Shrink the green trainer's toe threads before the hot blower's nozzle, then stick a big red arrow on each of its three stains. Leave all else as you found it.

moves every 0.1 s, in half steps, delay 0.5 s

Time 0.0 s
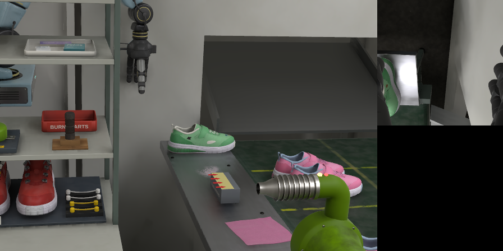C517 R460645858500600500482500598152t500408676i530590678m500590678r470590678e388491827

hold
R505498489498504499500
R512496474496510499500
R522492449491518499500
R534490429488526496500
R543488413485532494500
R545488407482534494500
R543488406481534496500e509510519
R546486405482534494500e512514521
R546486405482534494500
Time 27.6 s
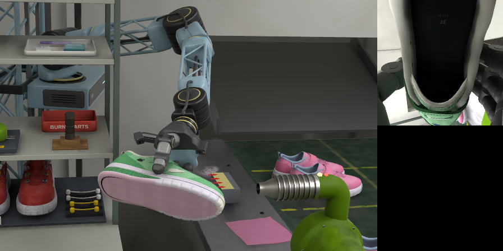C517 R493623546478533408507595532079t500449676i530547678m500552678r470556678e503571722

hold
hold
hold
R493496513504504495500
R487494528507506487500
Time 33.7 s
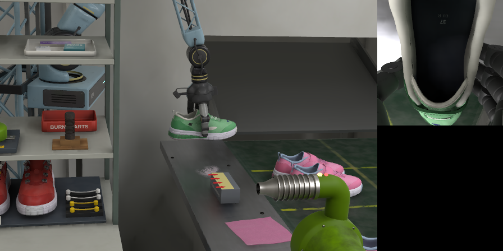C517 R523677817510599501484501599079t500449676i530547678m500552678r470556678e470500809

hold
hold
hold
hold
R498500499t500518497i500488500m500490499r500496500
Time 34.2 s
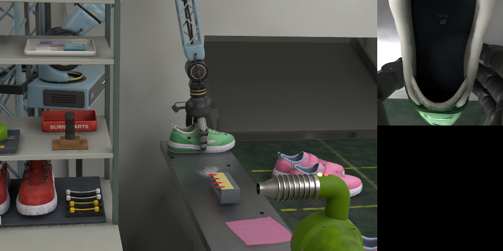C517 R523690818510599502483500599079t500449676i530547678m500552678r470556678e482510811

Rt500504503i500505502m500502502r500510502
Rt500482505i500543499m500515503r500535499
Rt500465503i500563488m500532501r500557486
Rt500460498i500558484m500533498r500551482
Rt500471495i500540479
Ri500519487m500511497r500517488
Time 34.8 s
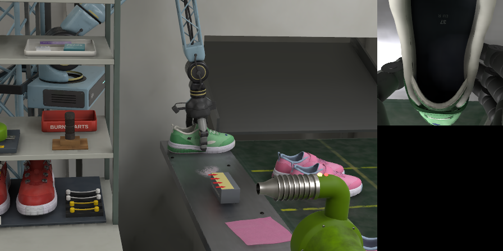C517 R523690818511599502483500599079t500449676i530548679m500552678r470556678e482511810

Rt500495498i500512490r500510492
Rt500496499i500506495
R500492500
R500480500
R500456500
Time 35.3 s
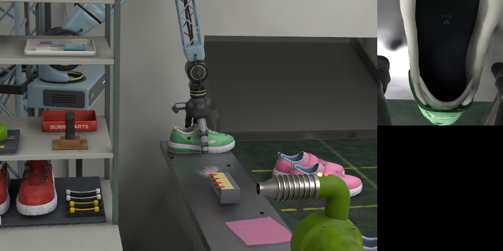C517 R523690818511599502483500599152t500412678i530616664m500588679r470616664e482511810

R500434500t500501500
R500412500t500504500m500496500e426442501
R501400498t500507499m500493500e414438500
R506404495498504496500t500509499m500490500e413444504
R516420485493512490500t500510499m500490500e423458518
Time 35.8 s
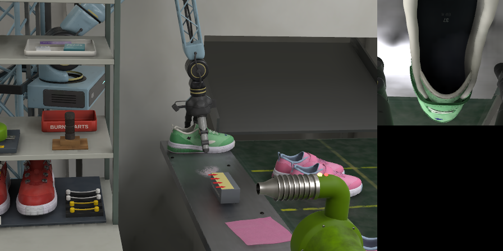C517 R523687818511599502483500599152t500407676i530625657m500590678r470624657e481509810

R526444477490518483500t500510500m500489500e438474534
R534462473488522479500t500508500m500489500e454488546
R539476469488522476500t500507500m500489500e469500557
R541484468487524473500t500506500m500489500e476508567
R542492466488524472500t500506500m500489500
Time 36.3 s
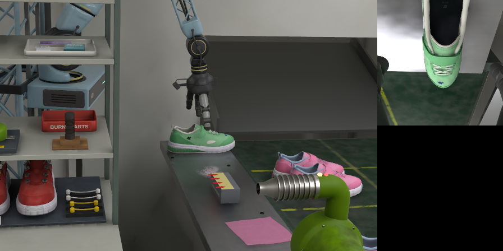C517 R524665817513599501485501599143t500415676i530625657m500581678r470624657e463495809

R544502463492522470500t500507500m500489500
R546510457493522468500t500508499m500488500
R547518452496522468500t500509499m500488500
R548526451499520464500t500509500m500488500
R547534445501516464500t500509500m500489500
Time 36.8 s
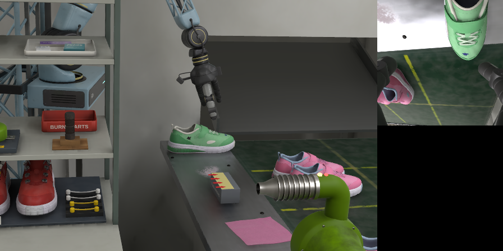C517 R533656809531594488506511599115t500427677i530625657m500565678r470624657e452492819

R546540440504514464500t500509500m500489500e568572546
R544542436507514463500t500509500m500488500e582572523
R542544429510512463500t500509500m500488500
R539542422513510462500t500509500m500488500
R535538414516508465500t500511500m500488500
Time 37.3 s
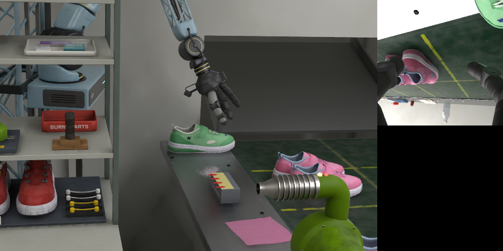C517 R545660798552583479527508596087t500437676i530625657m500548678r470624657e454502839

R526526413521506468500t500512500m500488500
R519516412523504472500t500512500m500489500
R509504413525502476500t500512500m500494500e574544425
R503494411526500482500t500512500m500496500e561536423
R494484412528498485500t500512500
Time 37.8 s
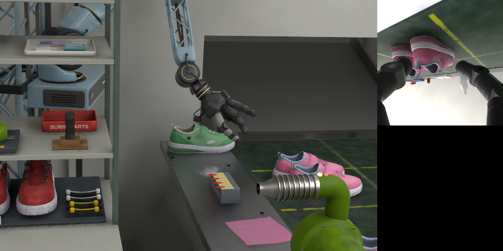C517 R557669781572565478537490592058t500450676i530625657m500531678r470624657e475520843

R488472410528498488500t500513500
R480464409530500492500t500506499m500498499
R472458413534500497500t500506498i500497503m500490496r500498502
R463456411536498501500t500502500i500499500m500500499r500501500
R456458414536500504500t500504500m500502501e473458377
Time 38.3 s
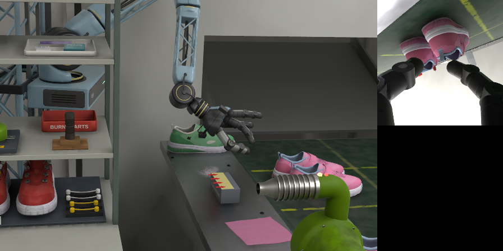C517 R561670759584553488536463586030t500466676i530625657m500519678r470624657e496532824

R449466421537502507500t500506498i500499501m500495498r500498502e470464392
R443480432537506510500t500512496i500498502m500482493r500494505e472472406
R441494438535508513500t500500501i500505496m500502501r500501499
R440510447534512515500t500499501m500504502
R440524454533514516500t500496503m500513505r500505496
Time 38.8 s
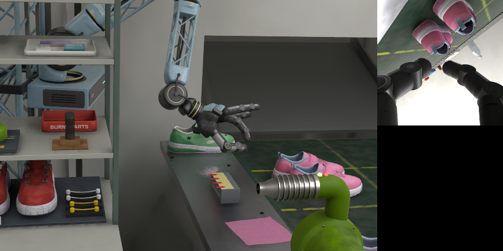C517 R554661737586551502534439572015t500476675i530623659m500515676r470625657e498524792

R436540462532518518500t500498501i500503497r500505496
R439552468529518518500r500503497
R443562476529520518500e517536453
R446564479526520519500i500504497e520542458
R458552482519516514500r500503497
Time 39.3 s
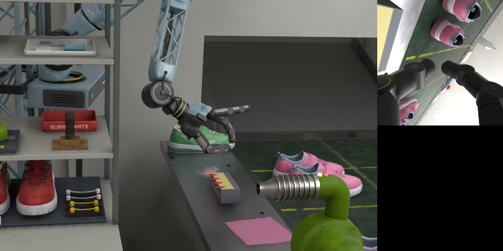C517 R539659722582556512545424547010t500480675i530622659m500513677r470621660e491517769

R471536489513510509500i500503497
R486520495i500501499
R496506499502502504500
hold
hold
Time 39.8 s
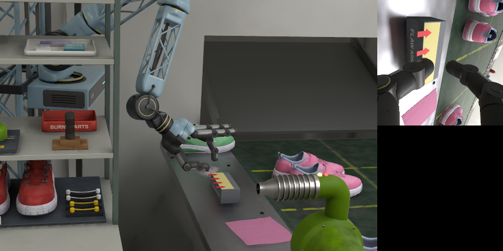C517 R524673714575565514562424519016t500479676i530623658m500518678r470622659e494525755

R503510500500500493500
R506520502502500487500
R509536504505500479500
R513542507505500472500
R515536506505500472500
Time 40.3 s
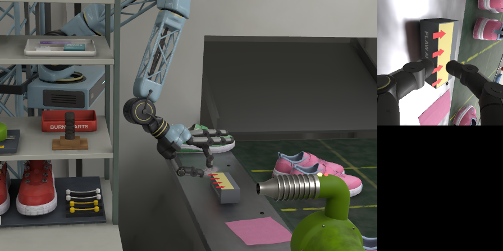C517 R521676713573567515566426513016t500479676i530625657m500518678r470622659e495528751

R516522505505500476500
R516510505504500481500
R515506503502500484500
R512504504503500490500
R508500503501500491500
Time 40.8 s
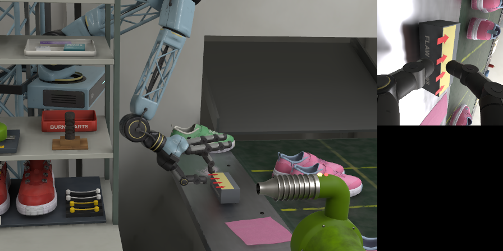C517 R524683714582554517553416511016t500479676i530625657m500518678r470622659e499539742

hold
hold
R500500500
Rt500503500m500496500r500503498
Rt500505500m500494500
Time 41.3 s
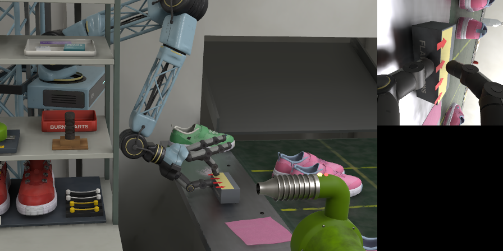C517 R528685715589542518541409508016t500479676i530625657m500518678r470622659e501550733

hold
Rt500505500m500494500
Rt500506500m500494500
Rm500494500
Rt500507499
Rt500507499
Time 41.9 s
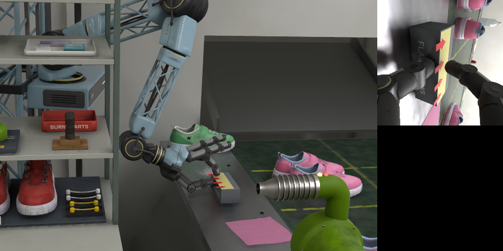C517 R528685715590540518540409508012t500480676i530625657m500516678r470623658e502551732

Rt500503498m500496498
Rt500505497i500497503m500491496r500497503
Rt500507496i500493506m500487494r500493506
Rt500508496i500493506m500487494r500493506
Rt500508497i500493506r500492506
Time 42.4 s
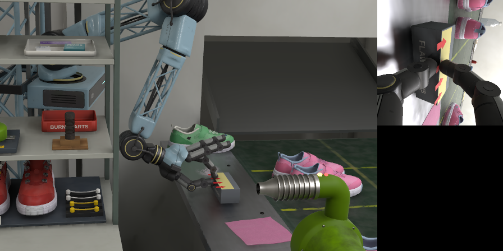C517 R528685715590541518540409508001t500484677i530625657m500509679r470625657e501551732

Ri500492506r500492506
R500496500i500492506r500492506
R500488500i500492506r500492505
R500482500i500492505r500492505
R502470501500500507500r500492505
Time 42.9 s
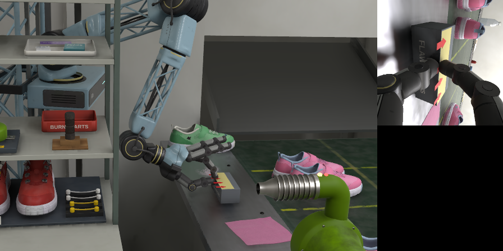C517 R528685715590540518540409508000t500486676i530620661m500507678r470619661e502551732

R502454501498500516500t500506498i500497502r500492505e484428553
R504440508495496521500t500503499i500502499m500494498r500498501
R509434519494490523500t500499500i500503498m500500501r500504497
R514436535493482520500m500501500
R520442551493474517500t500499500
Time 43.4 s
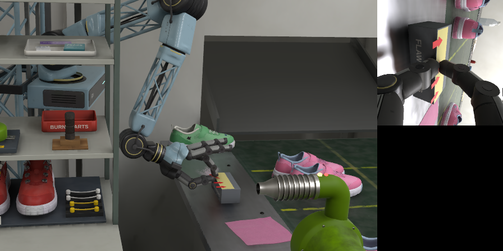C517 R528683715590540518540409508000t500488675i530609669m500507678r470608669e501549733

R526452566493466513500t500499500m500501499
R530460571495462514500t500499500i500501500
R528468574495462514500t500497500m500503500e482462563
R528476574495462514500m500502500e490472562
R528488577495462514500
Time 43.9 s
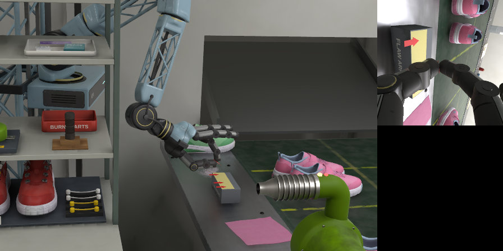C517 R530669719581555521553416515000t500486676i530608670m500508679r470606671e494527749

R529498575492462514500i500502498m500502500r500503498
R527506579492462514500t500501500i500507495m500503500r500510494
R526510580492464514500i500512491r500513491
R526512580492464514500r500512491
R526512580492464514500i500507494r500508494
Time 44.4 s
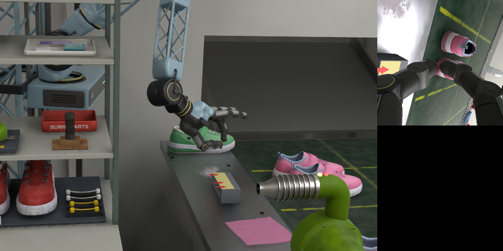C517 R536660738564565541554424536003t500484676i530610669m500510678r470607669e488514766

R525510582492464514500i500505496r500505496
R525508582492464514500i500505496e512516565
R524504584491464513500i500505496r500501499
R525500585489464515500
R524496586489464515500
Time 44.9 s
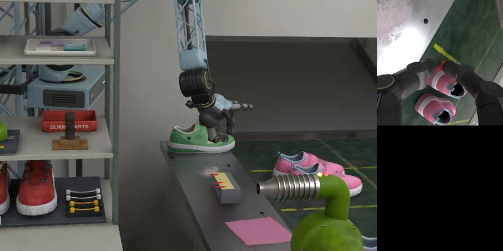C517 R542662758539575553547434558006t500484676i530619662m500513678r470619662e489513779

R523494588491464513500
R522494590491464513500
R522492590491464513500
R522494590488464513500
R519498593488464513500
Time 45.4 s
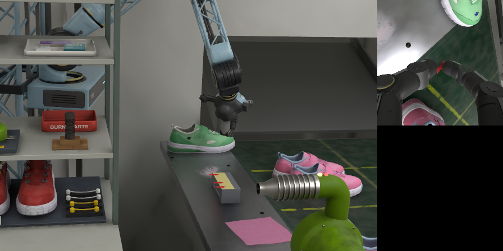C517 R548663779512583555533445576006t500484676i530624658m500513678r470624658e491517796

R518504592489464512500
R516510588489466512500
R509520573490474510500
R499532553494484505500
R491538530
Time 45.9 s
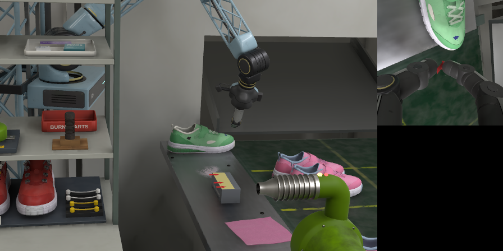C517 R553662801485587546512455589006t500484676i530625657m500513678r470623658e492522813

R489532515500498500500
R493522507
hold
R498502499
hold
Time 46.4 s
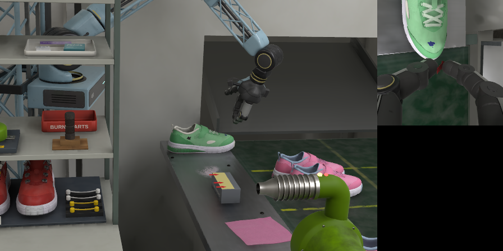C517 R555666821466589531493464593006t500484676i530625657m500513678r470623658e494531828

hold
hold
R497502500
R496504499
R493506500
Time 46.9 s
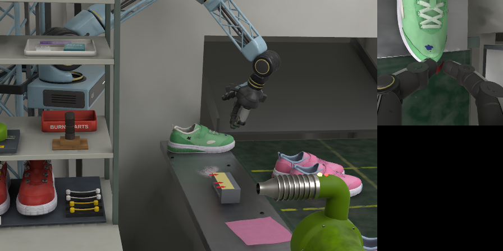C517 R554671823466589531492464593006t500484676i530625657m500513678r470623658e494534830

R491506499
R490506500
R493506500
R491508499
R491508499
R490508500
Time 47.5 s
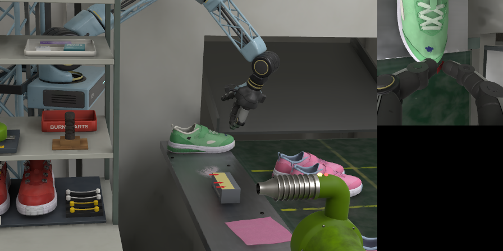C517 R553672823466589531492464593006t500484676i530625657m500513678r470623658e494534830

R490506500
R491506499
R491506499
R492508497
R494508495
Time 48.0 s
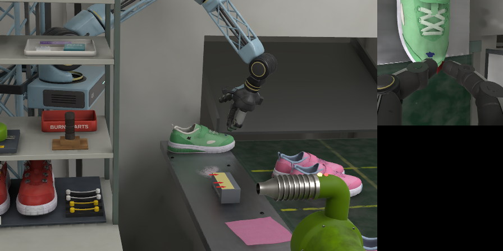C517 R551673823466589531492464593006t500484676i530625657m500513678r470623658e494534830

R496508495
R497508493
R499506494496498499500
R500504493492498497500
R499504494490496497500
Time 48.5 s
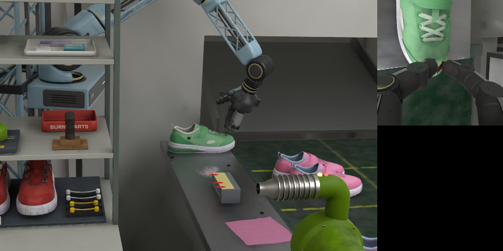C517 R548675823466589531492464593006t500484676i530625657m500513678r470623658e494533831

R499506494490496497500
R501506496487496498500
R500504497487496498500
R500504497491498499500
R500504497496498499500
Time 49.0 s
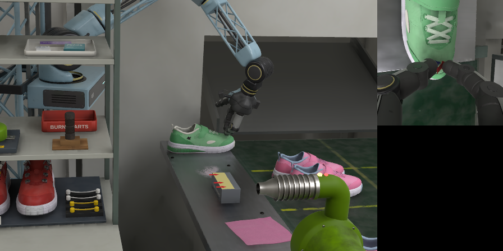C517 R548677822466590529491467594006t500484676i530625657m500513678r470623658e494534832

R499504494
R498504496498500499500
R497506498
R497506498
R500500500
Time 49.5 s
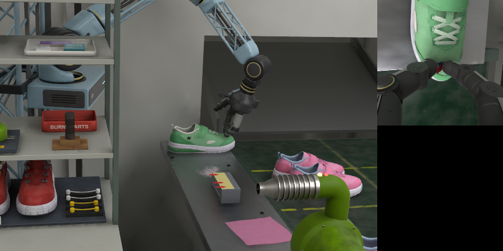C517 R548678820467593519487476596006t500484676i530625657m500513678r470623658e492535837

hold
Rm500497499
hold
hold
hold
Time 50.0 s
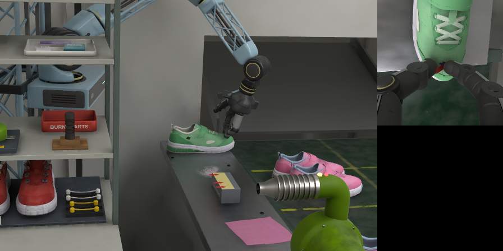C517 R548679819468593518487477596008t500484676i530625657m500515678r470623658e492535837

hold
Rm500498500
hold
hold
hold
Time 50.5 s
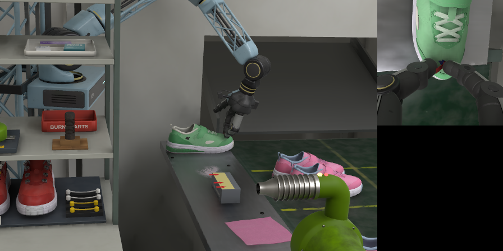C517 R548679819468593518487477596006t500484676i530625657m500514678r470623658e492535838

hold
hold
R501504498t500500501
R501508496t500499501m500501500
R501510491t500495500m500505499
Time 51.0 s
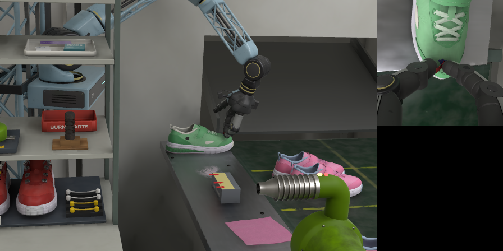C517 R548679820468593518487477596006t500484676i530625657m500513678r470623658e492535838

R501510488t500490500m500509499
R501510488t500487499m500512499
R501508488t500492500m500511500
R500506490m500509500
R501504491t500500499m500507501
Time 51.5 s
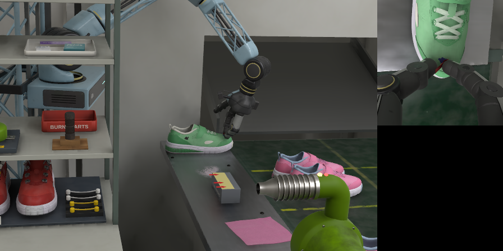C517 R548680819468593518487477596007t500484676i530625657m500514678r470623658e492536837

R500504493t500501500m500504501
R501504496
R500504497m500500501
Rm500498501
Rm500496501
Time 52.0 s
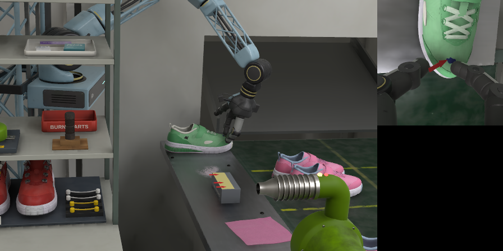C517 R548682816468593518487477596030t500473676i530625657m500526677r470623658e494537836

R497502500m500495501
R499498502m500494501
R499492502m500494501
R498484503m500493500
R498474503
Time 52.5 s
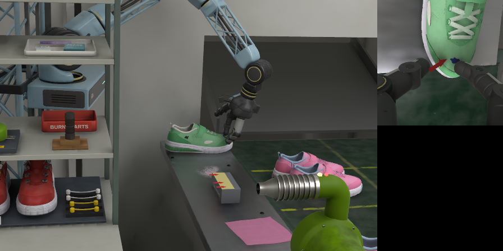C517 R549682815468593518487477596034t500474676i530625657m500530677r470623658e494537835

R499462502m500499499
R500456500
R500470500
R500488500m500501500
Rm500501500
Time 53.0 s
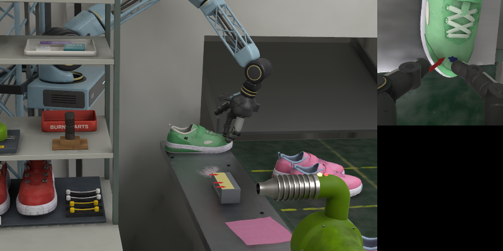C517 R548680815468593518487477596028t500474676i530625657m500525679r470623658e493536836

hold
hold
hold
R501506506502502501500t500503500m500497500
R503512512502504501500t500506500m500494500
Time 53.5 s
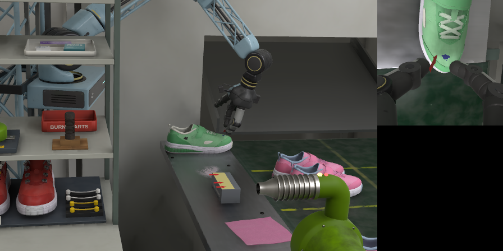C517 R548673816468593518487477596027t500474676i530625657m500524678r470623658e490532836

R504516515502506501500t500506500m500491500
R503516517503508500500t500505500m500495500
R501516513503506500500t500505500m500495500
R500514507503504500500t500503500m500499500
R499512502503502500500t500503499i500498502m500495498r500500499
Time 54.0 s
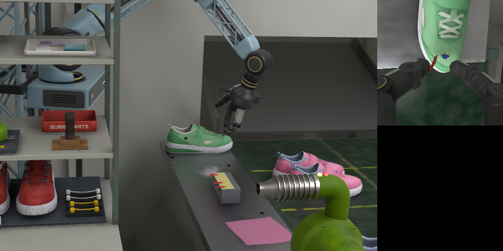C517 R548673816468593519488477596025t500475676i530625657m500523678r470623658e490532836

R497508498504502501500t500501500i500499500m500498500r500501499
R495504496t500502499m500498499
R494500495t500504499i500499501m500495499r500502498
R491498496t500501500i500503497m500500501r500504497
R491496496m500499500r500503497
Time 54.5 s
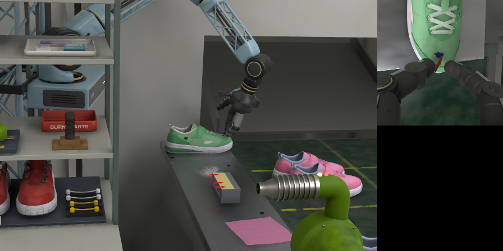C517 R549677820468592522493475596011t500482676i530625657m500516678r470623658e492535836

R494498495t500503499i500502498m500496498r500501499
R494500495502500501500t500500501i500505496m500501500r500502498
R495502494m500502501
R496502495t500499501
R498500496i500501499
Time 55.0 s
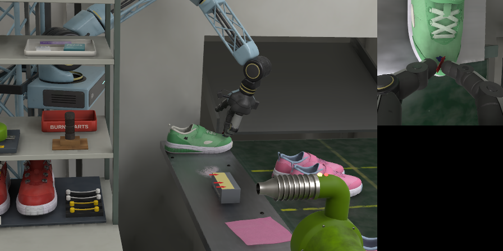C517 R547678819468592524493473596005t500484675i530621660m500512678r470622659e493535835

R500502497
hold
hold
hold
hold
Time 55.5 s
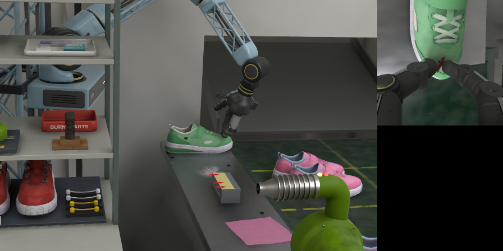C517 R546678818468591524494472596006t500484676i530625657m500513678r470625657e493534834

R498500499
R497500498
R495498496
R494498498
R492498497
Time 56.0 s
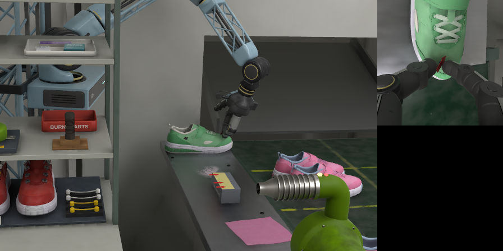C517 R546678817468591524494472596006t500484676i530625657m500513678r470625657e493534834

R492498497
R494498495
R492498497
R492498497
R494498498
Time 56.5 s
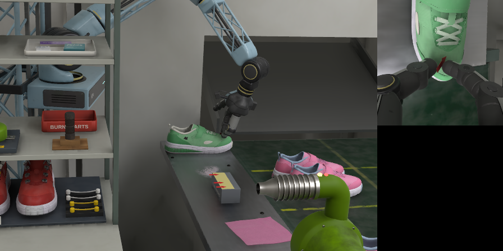C517 R545678817468591524494472596006t500484676i530625657m500513678r470625657e492534834

R497498498
hold
R500496500
R502494501
R504492501
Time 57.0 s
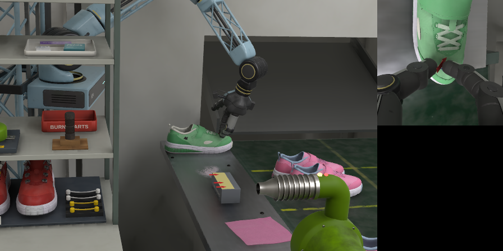C517 R543678816468591524494472596006t500484676i530625657m500513678r470625657e492532834

R506494502
R509498504
R511502505
R514504505
R512504504
